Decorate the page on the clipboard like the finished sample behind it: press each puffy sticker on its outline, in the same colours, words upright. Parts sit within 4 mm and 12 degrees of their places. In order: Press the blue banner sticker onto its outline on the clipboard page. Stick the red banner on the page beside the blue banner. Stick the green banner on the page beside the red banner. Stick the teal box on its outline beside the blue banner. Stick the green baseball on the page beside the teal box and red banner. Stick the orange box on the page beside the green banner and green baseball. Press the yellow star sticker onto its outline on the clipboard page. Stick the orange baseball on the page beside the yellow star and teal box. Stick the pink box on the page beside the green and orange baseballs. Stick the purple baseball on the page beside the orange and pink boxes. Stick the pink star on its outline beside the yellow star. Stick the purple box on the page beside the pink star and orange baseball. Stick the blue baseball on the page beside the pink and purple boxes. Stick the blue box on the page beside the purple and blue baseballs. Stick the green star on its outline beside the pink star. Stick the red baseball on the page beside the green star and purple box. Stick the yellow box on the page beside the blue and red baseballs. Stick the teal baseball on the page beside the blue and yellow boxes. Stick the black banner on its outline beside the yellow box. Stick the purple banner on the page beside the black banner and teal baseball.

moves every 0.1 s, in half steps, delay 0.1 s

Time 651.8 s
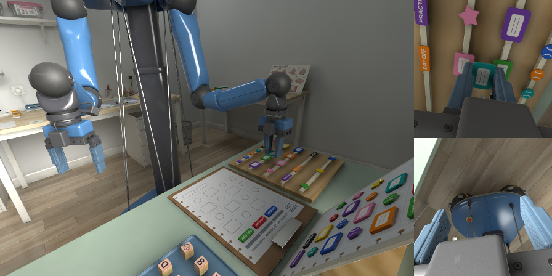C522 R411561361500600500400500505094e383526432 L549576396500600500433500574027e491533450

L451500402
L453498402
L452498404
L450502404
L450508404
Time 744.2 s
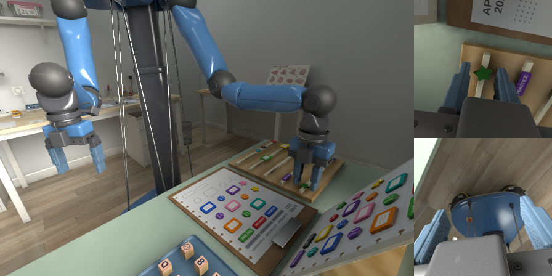C522 R411561361500600500400500505094e383526432 L561583361500600500432500574034e510518423

hold
hold
L500498500500500500466
hold
hold
hold
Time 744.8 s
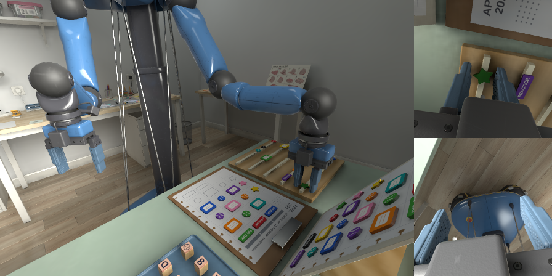C522 R411561361500600500400500505094e383526432 L561583361500600500432500574024e510518423

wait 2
L500498502
L500488500
L498476502
L482472509
L460474517
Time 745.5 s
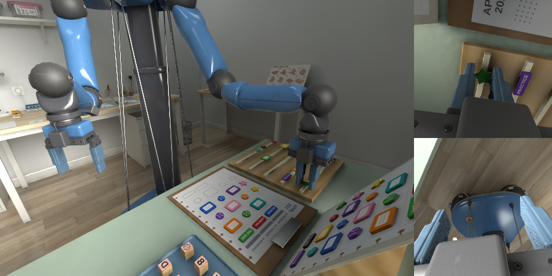C522 R411561361500600500400500505094e383526432 L561580361500600500432501574022e509519424

L438480525
L423490533
L416496536
L414500535
L416500536
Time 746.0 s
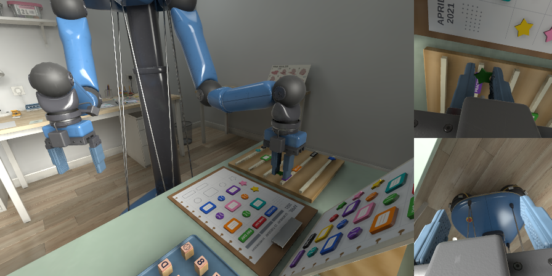C522 R411561361500600500400500505094e383526432 L544576368501600499432501574022e498527433

L416502536
L416508536
L421514534
L432518530
L447520523
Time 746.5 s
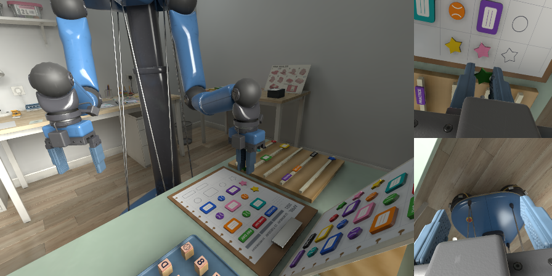C522 R411561361500600500400500505094e383526432 L521578378501600500432501574022e484533448

L471512513
hold
hold
hold
L500520498
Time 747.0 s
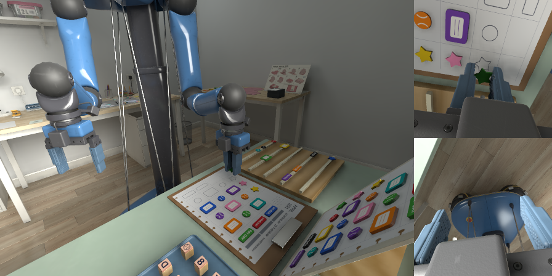C522 R411561361500600500400500505094e383526432 L514580381500600500432500574022e481534454

L500536498
L500528498
L500514500500500500510
L500504500500500500509
hold
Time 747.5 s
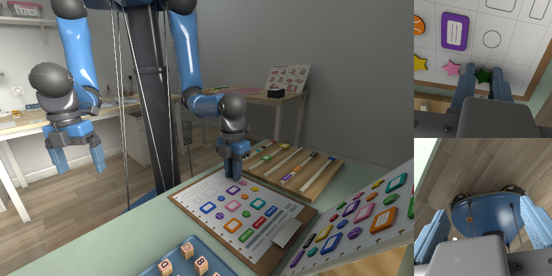C522 R411561361500600500400500505094e383526432 L514586381500600500432500574022e481534454

hold
L500500500
hold
hold
L500496500
L500492500
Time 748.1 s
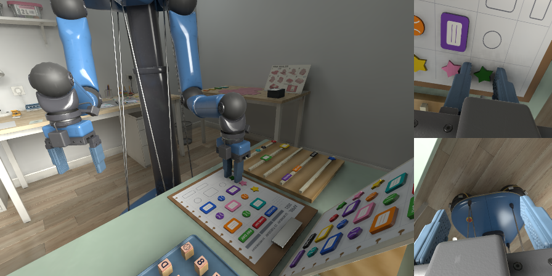C522 R411561361500600500400500505094e383526432 L514586381500600500432500574031e481534454

L500492502
hold
hold
L500498500500500500476
hold
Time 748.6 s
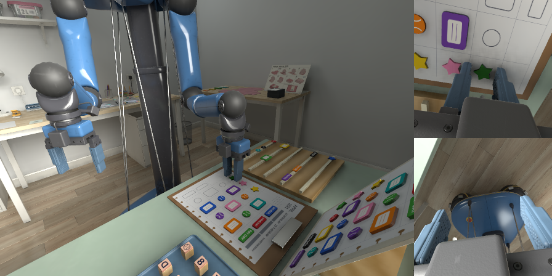C522 R411561361500600500400500505094e383526432 L514585381500600500432500574031e481534454

hold
hold
hold
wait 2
L500502500
L500504500
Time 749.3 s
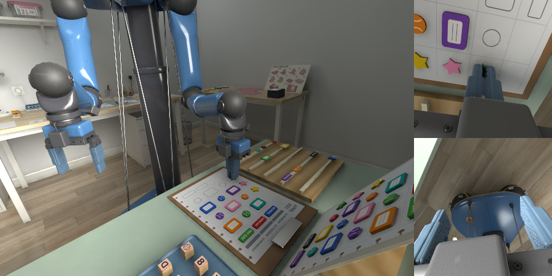C522 R411561361500600500400500505094e383526432 L514585381500600500432500574004e481534454

L500504500
hold
L500502502
hold
L500504502
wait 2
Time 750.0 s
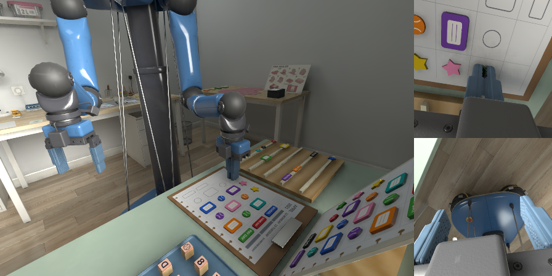C522 R411561361500600500400500505094e383526432 L514586381500600500432500574004e481534454

L500468500
L503436505502500500526
L517448519
L532480538500500500500
L549496558
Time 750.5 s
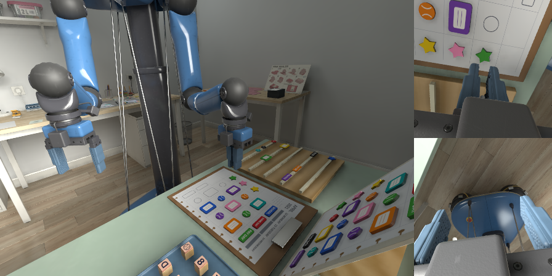C522 R411562361500600500400500505094e383526432 L517576385500600500432500574027e481534455

L559498570
L562500572
L564500575
L564500575
L562500574
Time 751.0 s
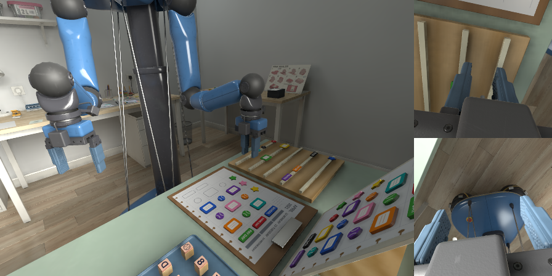C522 R411561361500600500400500505094e383526432 L533576403500600500432500574030e479535460

L562500574
L564500575
L566500575
L564500575
L564500575
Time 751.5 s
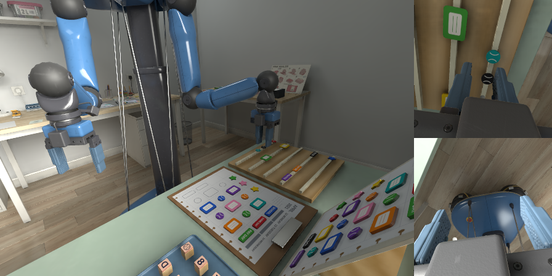C522 R411561361500600500400500505094e383526432 L550576424500600500432500574030e481535461

L562500572
L554500563
L544498549
L525498529
hold
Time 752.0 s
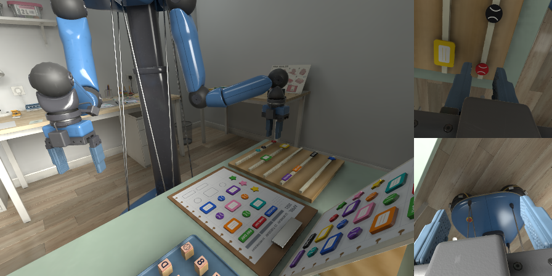C522 R411561361500600500400500505094e383526432 L564576440500600500433500574030e489534460

L500500500
hold
L500502500
L500516500
L500530498
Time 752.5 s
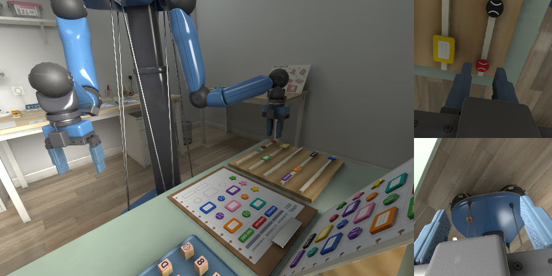C522 R411561361500600500400500505094e383526432 L565578440500600500433500574030e488534460

L500532498
L500524500
L500512500
hold
hold
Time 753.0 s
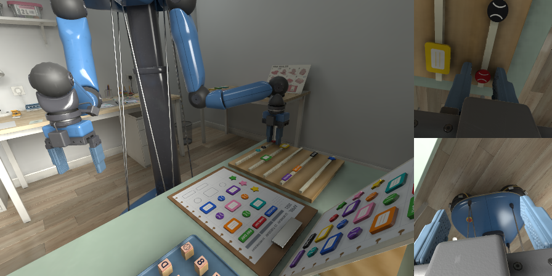C522 R411561361500600500400500505094e383526432 L565583440500600500433500574030e488534460

L500498502500500500470
hold
L500500500
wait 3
L500498500
L500488500
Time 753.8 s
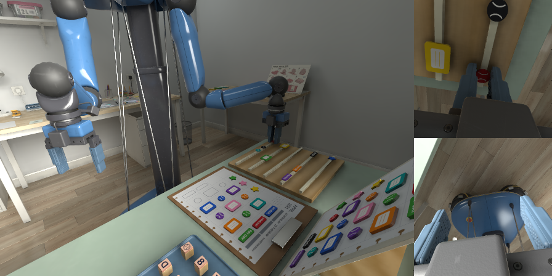C522 R411561361500600500400500505094e383526432 L565583440500600500432500574018e488534460

L496476497
L485472483
L470474466
L453480447
L439490432
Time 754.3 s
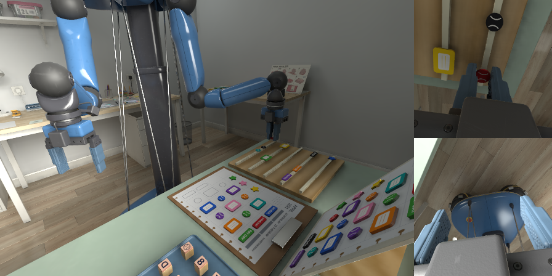C522 R411561361500600500400500505094e383526432 L561578436500600500432500574018e486534460

L434498427
L434500427
L434500427
L432500425
L432500425
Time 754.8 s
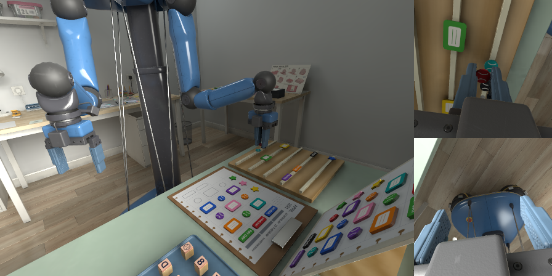C522 R411561361500600500400500505094e383526432 L544576417501600501433500574018e479535461

L432500425
L434500425
L434500425
L434500425
L434500425
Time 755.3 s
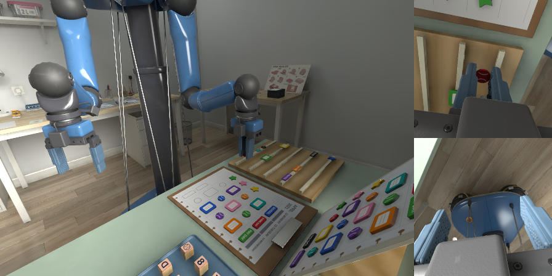C522 R411561361500600500400500505094e383526432 L525576396501600501433500574018e479535459

L434506425
L436512427
L444518437
L458520450
L478514474
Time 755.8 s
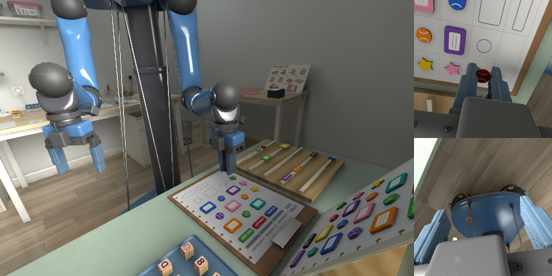C522 R411561361500600500400500505094e383526432 L506579376500600501433500574018e481533449

L494504491
hold
hold
hold
L500518500
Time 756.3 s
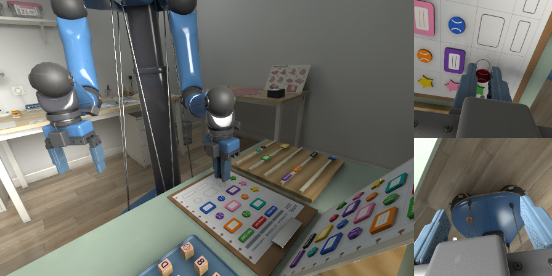C522 R411561361500600500400500505094e383526432 L505581373500600500432500574018e481533449

L500534502
L500528502
L500514500498500500510
L500504500500500500508
hold
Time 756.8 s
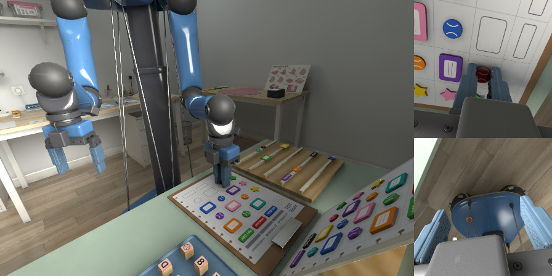C522 R411561361500600500400500505094e383526432 L505586374500600500432500574018e481534450

hold
L500500500
hold
hold
L500494500
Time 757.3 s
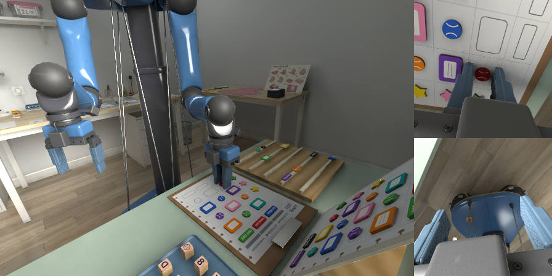C522 R411561361500600500400500505094e383526432 L505586374500600500432500574026e481534449

L500492500
L500494500
L500496500
hold
hold
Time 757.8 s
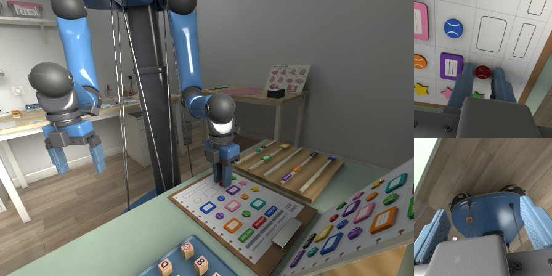C522 R411561361500600500400500505094e383526432 L505585373500600500432500574026e481533449

L500500502500500500481
hold
hold
hold
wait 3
L500502500
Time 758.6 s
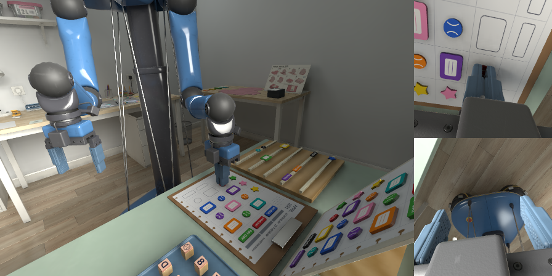C522 R411561361500600500400500505094e383526432 L505585374500600500432500574005e481534449

L500504500
hold
L500502500
L500502500
L500502500
L500504500
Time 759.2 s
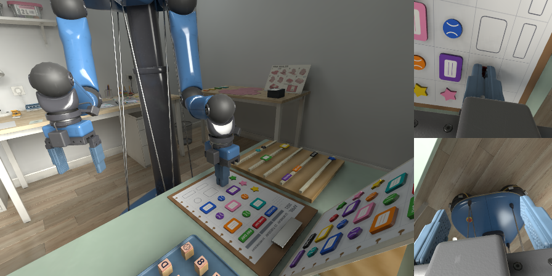C522 R411561361500600500400500505094e383526432 L505586374500600500432500574005e481533449

hold
hold
L500468500
L504436503500500500533
L521448516
L542480536
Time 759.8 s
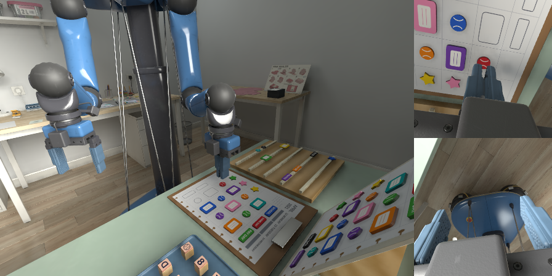C522 R411562361500600500400500505094e383526432 L506577374500600500433500574005e481533449

L563496554
L578498563
L581500568
L583500568
L583500568
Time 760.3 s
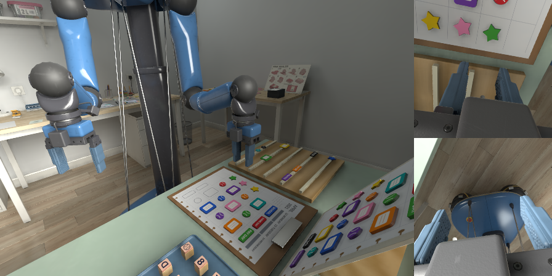C522 R411561361500600500400500505094e383526432 L525576390500600500432500574038e482534455

L583500568
L583500568
L583500568
L583500568
L585498568
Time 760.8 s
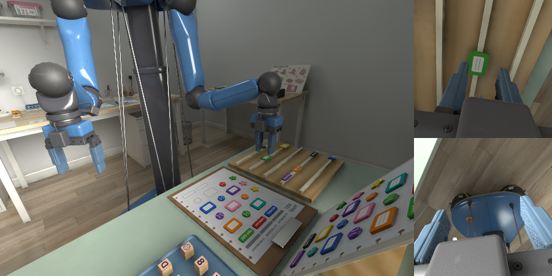C522 R411561361500600500400500505094e383526432 L550576410499600500433500574038e487534456

L585498568
L582500566
L571500558
L559500545
L534498526
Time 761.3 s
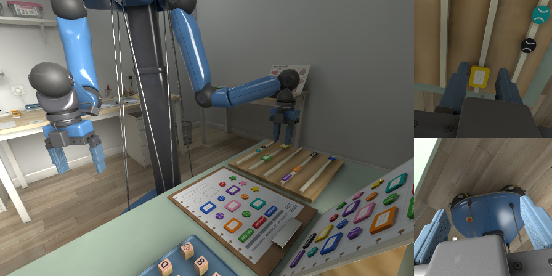C522 R411561361500600500400500505094e383526432 L570576427500600500433500574038e497532455

hold
hold
hold
L500518498
L500532498
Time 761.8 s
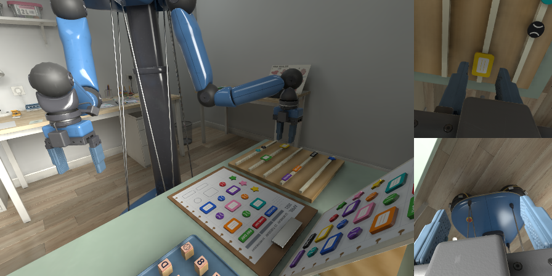C522 R411561361500600500400500505094e383526432 L571576428500600500433500574038e498532455

L500532500
L500524500
L498512500
hold
hold
